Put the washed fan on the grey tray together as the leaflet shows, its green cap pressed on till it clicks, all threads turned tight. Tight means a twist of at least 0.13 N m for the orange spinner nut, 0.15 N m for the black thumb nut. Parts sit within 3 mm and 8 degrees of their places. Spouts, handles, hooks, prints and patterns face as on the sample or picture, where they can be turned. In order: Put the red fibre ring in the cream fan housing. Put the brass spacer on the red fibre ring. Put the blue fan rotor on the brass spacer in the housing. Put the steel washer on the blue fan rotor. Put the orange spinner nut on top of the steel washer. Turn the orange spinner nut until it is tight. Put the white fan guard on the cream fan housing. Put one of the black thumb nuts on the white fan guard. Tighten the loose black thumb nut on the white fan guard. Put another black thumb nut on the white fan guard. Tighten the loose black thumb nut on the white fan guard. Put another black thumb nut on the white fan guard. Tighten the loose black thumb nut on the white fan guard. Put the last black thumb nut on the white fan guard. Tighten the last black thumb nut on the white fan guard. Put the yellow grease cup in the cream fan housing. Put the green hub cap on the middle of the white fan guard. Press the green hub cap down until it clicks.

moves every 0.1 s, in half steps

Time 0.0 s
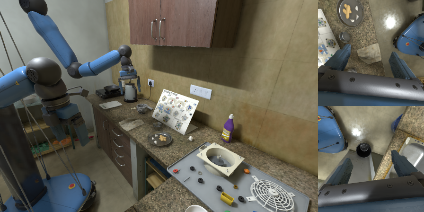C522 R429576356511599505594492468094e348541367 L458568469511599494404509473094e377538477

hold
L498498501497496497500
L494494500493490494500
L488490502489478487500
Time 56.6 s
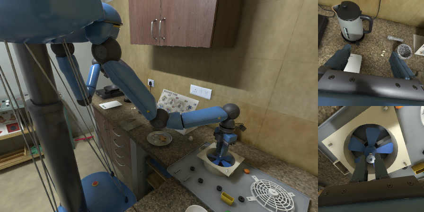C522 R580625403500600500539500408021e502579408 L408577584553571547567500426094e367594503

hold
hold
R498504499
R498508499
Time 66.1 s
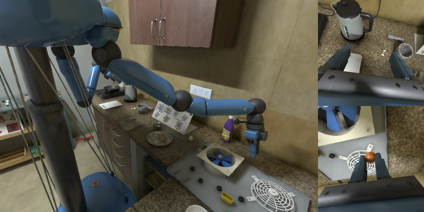C522 R613615391514598484577500564024e525556406 L407580583553571547567500426094e367597502

R489484504497462510500
R481494506495440514500
R476502509495420516500
R472506511497410518500
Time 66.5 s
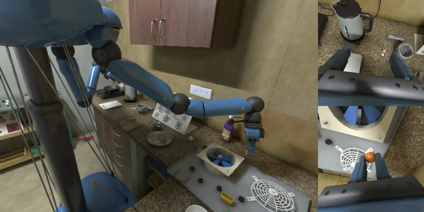C522 R608614393510599487534509594024e523559406 L407580583553571547567500426094e367597502

R472506511497406518500
R470508510495406516500
R471508508496406515500
R472508511498406516500
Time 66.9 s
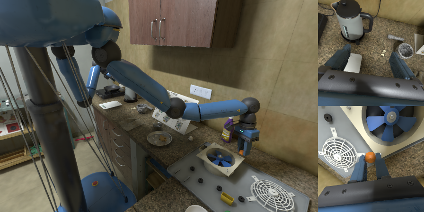C522 R602616395507599490463511592024e519565406 L407580583553571547567500426094e367597503

R472506511499404514500
R472506511500404513500
R473508510502406511500
R470508510503406512500
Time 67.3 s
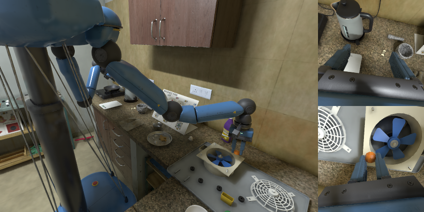C522 R596618397503600495410505544024e515569406 L407580583553571547567500426094e367597503

R470506510504404511500
R472506511506404509500
R472506511504404508500
R472508511507404508500
